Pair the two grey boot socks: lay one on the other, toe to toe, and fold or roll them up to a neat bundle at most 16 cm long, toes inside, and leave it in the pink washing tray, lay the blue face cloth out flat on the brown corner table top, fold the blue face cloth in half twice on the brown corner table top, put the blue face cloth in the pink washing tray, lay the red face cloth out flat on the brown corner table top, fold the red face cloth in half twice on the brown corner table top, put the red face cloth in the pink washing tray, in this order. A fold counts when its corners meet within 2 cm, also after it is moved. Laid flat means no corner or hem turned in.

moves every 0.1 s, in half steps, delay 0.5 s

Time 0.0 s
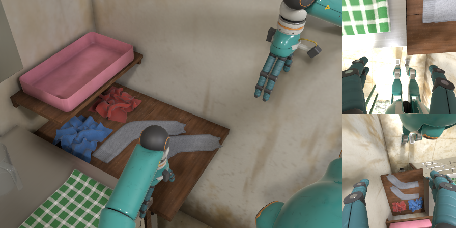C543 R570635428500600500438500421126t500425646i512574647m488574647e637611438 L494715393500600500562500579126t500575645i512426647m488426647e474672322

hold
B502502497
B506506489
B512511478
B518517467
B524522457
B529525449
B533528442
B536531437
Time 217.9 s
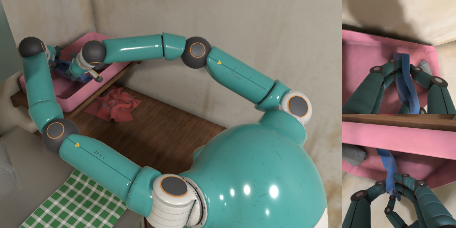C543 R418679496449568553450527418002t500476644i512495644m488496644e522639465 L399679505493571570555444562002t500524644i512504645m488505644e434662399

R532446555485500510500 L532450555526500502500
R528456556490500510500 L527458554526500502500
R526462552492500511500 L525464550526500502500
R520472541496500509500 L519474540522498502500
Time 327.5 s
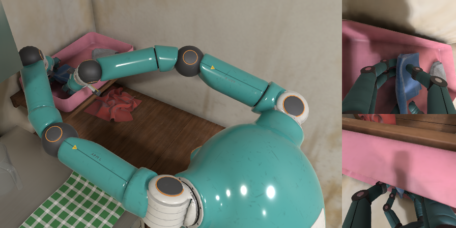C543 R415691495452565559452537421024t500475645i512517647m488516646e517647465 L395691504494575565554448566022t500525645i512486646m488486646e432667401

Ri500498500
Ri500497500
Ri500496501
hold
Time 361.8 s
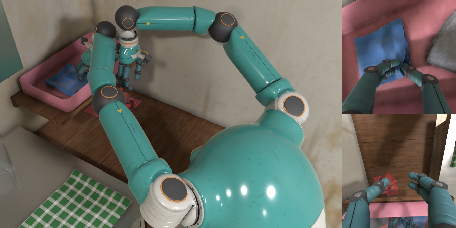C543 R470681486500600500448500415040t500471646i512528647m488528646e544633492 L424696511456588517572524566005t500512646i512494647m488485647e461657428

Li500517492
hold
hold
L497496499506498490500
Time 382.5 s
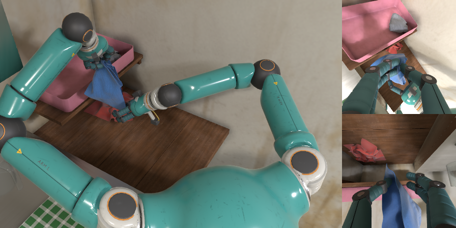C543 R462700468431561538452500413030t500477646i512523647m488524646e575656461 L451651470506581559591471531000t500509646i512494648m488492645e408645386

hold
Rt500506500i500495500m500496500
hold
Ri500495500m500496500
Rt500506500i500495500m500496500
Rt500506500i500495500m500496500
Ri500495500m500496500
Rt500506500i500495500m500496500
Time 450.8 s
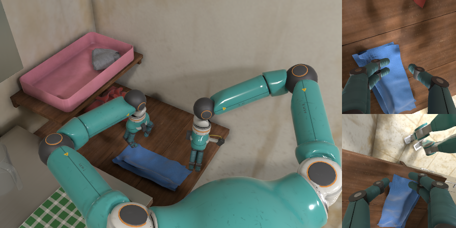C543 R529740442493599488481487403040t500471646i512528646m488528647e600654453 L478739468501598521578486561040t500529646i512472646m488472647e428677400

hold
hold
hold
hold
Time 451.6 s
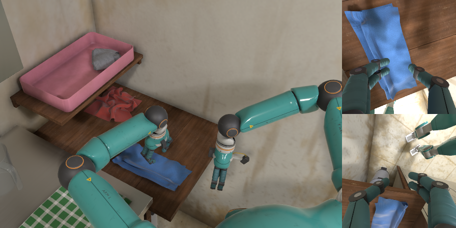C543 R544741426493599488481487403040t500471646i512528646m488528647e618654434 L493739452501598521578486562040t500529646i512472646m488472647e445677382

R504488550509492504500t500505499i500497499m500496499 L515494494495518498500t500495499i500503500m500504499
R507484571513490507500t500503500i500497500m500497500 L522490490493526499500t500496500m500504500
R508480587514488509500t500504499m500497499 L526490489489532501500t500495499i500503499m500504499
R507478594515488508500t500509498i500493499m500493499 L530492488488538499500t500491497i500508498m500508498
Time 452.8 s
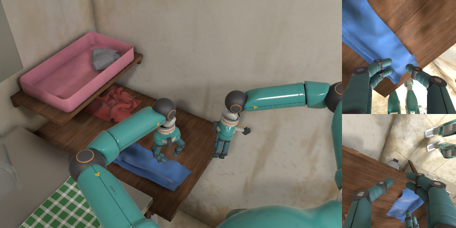C543 R547734457485599504497503400026t500479644i512522646m488521646e624655433 L505736446508600504597491521030t500524645i512477646m488477646e451676386

R504504532506496503500 L535508488487542500500
R502502529505496502500 L530508488488536499500
R501502522505496502500 L527506490490530499500
R501502520 L520504491493524499500
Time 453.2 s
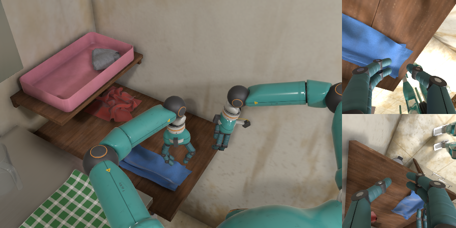C543 R548734466481598509501509400032t500475645i512524647m488523647e625655433 L513738443508599490599491487031t500525646i512476647m488477647e458677391

R501500515503498501500 L515504494493520499500
R499500507 L510502497
L502500499500502500500
R500500500
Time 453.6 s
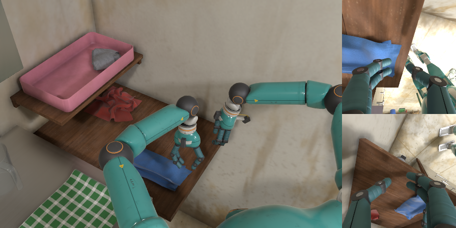C543 R549735473479597512504513401032t500475645i512524647m488523647e625657434 L520740440503598479590488459031t500525646i512476647m488477647e467679396

hold
L500504500
L503516501
L505528502
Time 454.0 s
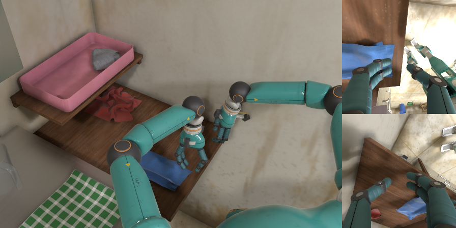C543 R549735475478597513505515401032t500475645i512524647m488523647e625658434 L523740439501597475585486449031t500525646i512476647m488477647e472680398

L505536502
L505540502
L505534502
L505522502
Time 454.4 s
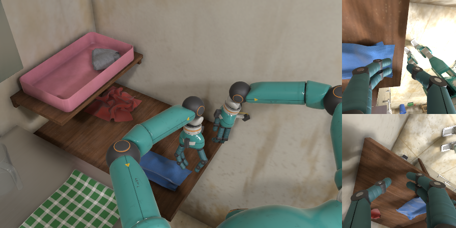C543 R549735475478597513505515401032t500475645i512524647m488523647e625658434 L523741439501597475585486449031t500525646i512476647m488477647e472680398

L503512501
hold
hold
hold
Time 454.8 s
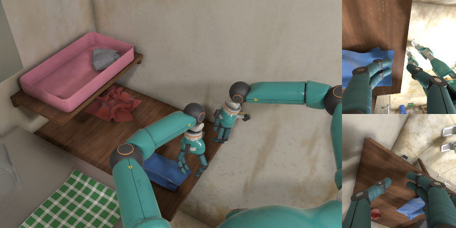C543 R549735475478597513505515401032t500475645i512524647m488523647e625658434 L525749439501597475585486449031t500525646i512476647m488477647e474684398

hold
L500502500
hold
L500502500
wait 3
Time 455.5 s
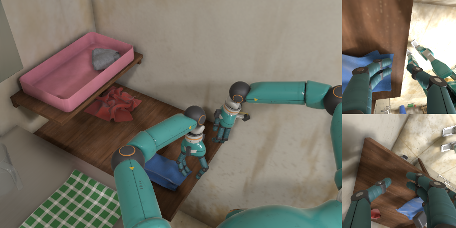C543 R549735475478597513505515401032t500475645i512524647m488523647e625658434 L525751439501597475585486449031t500525646i512476647m488477647e475685398

L500502500
hold
L500502500
hold
hold
L500502500
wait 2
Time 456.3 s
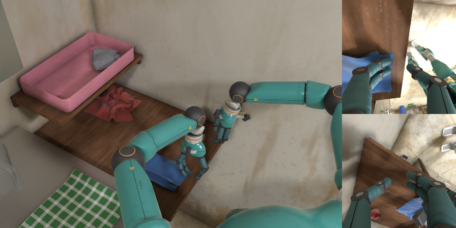C543 R549735475478597513505515401032t500475645i512524647m488523647e625658434 L525752439501597475585486449031t500525646i512476646m488477647e475686398

hold
L500502500
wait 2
L504502498i500499501
L511502494
L517502489
L520502487
L522502486
L523502488
L521502489
L517502489
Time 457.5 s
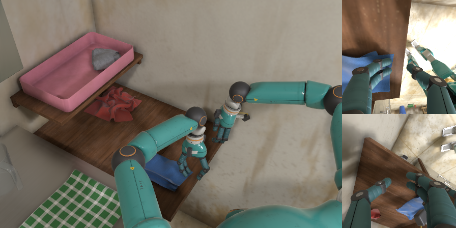C543 R549735475478597513505515401032t500475645i512524647m488523647e625658434 L526752438501597475585486449031t500525646i512476647m488477647e475686398

L510502493
hold
hold
L500486500505502504500
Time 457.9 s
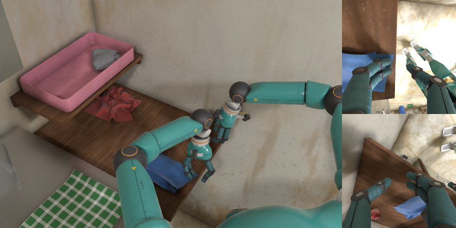C543 R549735475478597513505515401032t500475645i512524647m488523647e625658434 L531752436501597475585486449032t500525646i512476647m488477647e476686398

L502476499510502510500i500500499
L502484499521502523500
L499498498530504531500
L499504498535504536500
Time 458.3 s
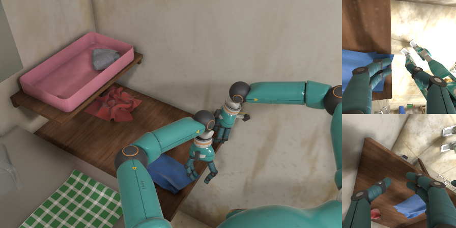C543 R549735475478597513505515401032t500475645i512524647m488523647e625658434 L532752435501597475585486449032t500525646i512476647m488477647e477686399

L500508500535504536500i500500501
L500508500535504536500
L499508498535502536500
L499508498532502530500
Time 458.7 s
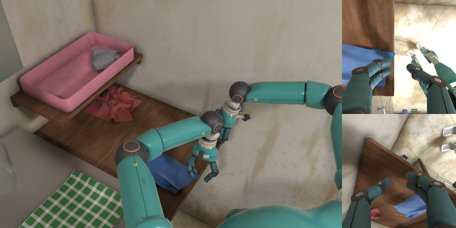C543 R549735475478597513505515401032t500475645i512524647m488523647e625658434 L532749435488598487585503447031t500525646i512476646m488477647e477682399

L499506498525502525500
L497504499520502521500
L500504500515502515500e530492502
L500502500506502508500
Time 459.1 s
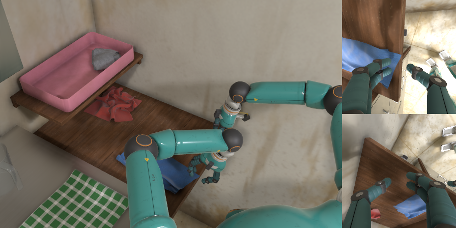C543 R549735475478597513505515401032t500475645i512524647m488523647e625658434 L531750435462591514577540451032t500525646i512475647m488477647e484678401

L500500500502500504500
hold
hold
L497514504
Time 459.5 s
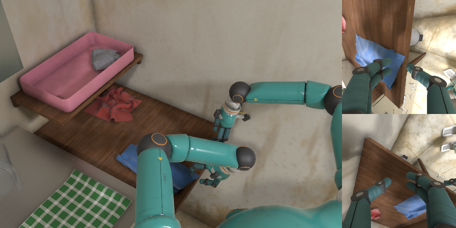C543 R549735475478597513505515401032t500475645i512524647m488523647e625658434 L530751435447579531567562459032t500525646i512476647m488477647e492677402

L495526507
L495528507
L497520506
L499512503
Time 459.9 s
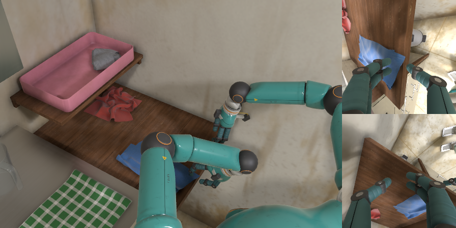C543 R549735475478597513505515401032t500475645i512524647m488523647e625658434 L530751436445577533565564460032t500525646i512476647m488477647e495676403

hold
hold
hold
hold
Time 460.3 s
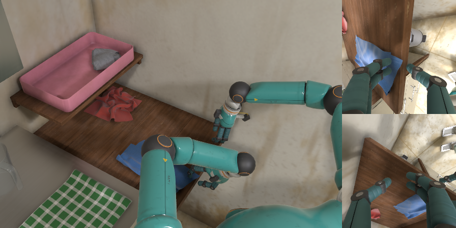C543 R549735475478597513505515401032t500475645i512524647m488523647e625658434 L529756437445577533565564460032t500525646i512476647m488477647e495679402

L500502500
hold
L500502500
L500502500
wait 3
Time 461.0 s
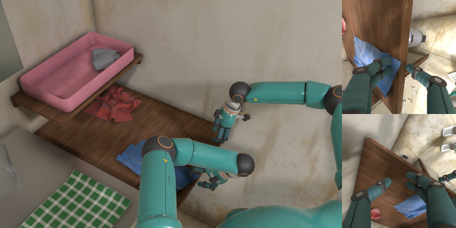C543 R549735475478597513505515401032t500475645i512524647m488523647e625658434 L529757437445577533566564460032t500525646i512476647m488477647e496680402

L500502500
hold
hold
L500502500
hold
Li500501499
Lm500500499
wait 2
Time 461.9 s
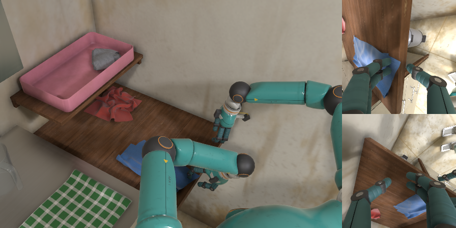C543 R549735475478597513505515401032t500475645i512524647m488523647e625658434 L529757437445577533565564460032t500525646i512475647m488476647e496680402

hold
L500502500
Lm500501500
Li500502500
Lm500501501
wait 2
L502502499t500495500i500505500m500505500
L507502496m500506500
L512502493t500495500
L516502491t500495500i500506499m500507499
L516502491499500498500t500495500i500506499m500502499
L511504492t500495500i500507499
L506504494t500495500
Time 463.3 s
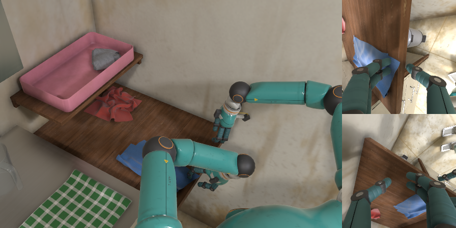C543 R549735475478597513505515401032t500475645i512524647m488523647e625658434 L530758437445576533565565460030t500523646i512476647m488475647e496680402

L504502498t500495500i500502499
Lt500495500i500502499
L502502499t500495500
Lt500495500
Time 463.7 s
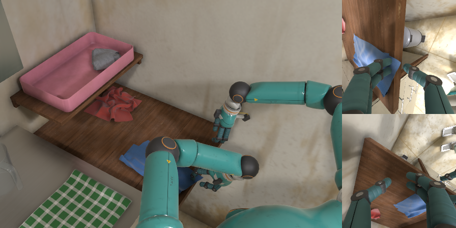C543 R549735475478597513505515401032t500475645i512524647m488523647e625658434 L533757435445576533565565461022t500516646i512477647m488476647e498680402

Lt500495500i500501500
Lt500495500
Lt500495500
Lt500499499i500502499
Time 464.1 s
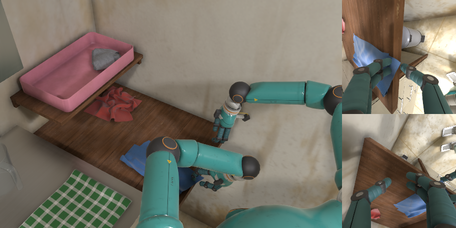C543 R549735475478597513505515401032t500475645i512524647m488523647e625658434 L533757435445577533566564461017t500511646i512476647m488476647e499680402

Lt500496498i500506499m500505499
Lt500497500i500504500m500503500
Li500506500m500506500
Lt500499501i500506500
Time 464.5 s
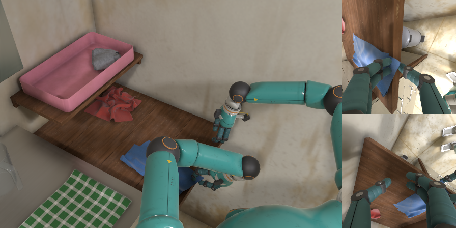C543 R549735475478597513505515401032t500475645i512524647m488523647e625658434 L533757435445577533566564460012t500505646i512476647m488476647e499680402

Li500507499m500507499
Li500508499m500508499
L500500500500500500500i500504499m500503499
L498498501t500494497i500508497m500507497
L498496501499500498500t500489494i500512496m500511496
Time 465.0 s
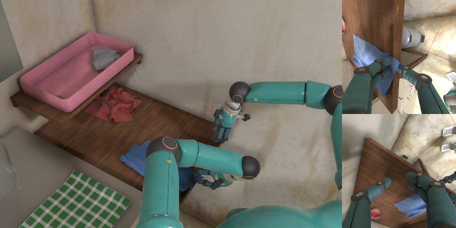C543 R549735475478597513505515401032t500475645i512524647m488523647e625658434 L533757435445576533565565461005t500501645i512478648m488478648e499680402

L496494502t500486492i500514495m500513495
L496492502
L496490502m500510497
L496492502t500490494
hold
Li500509497
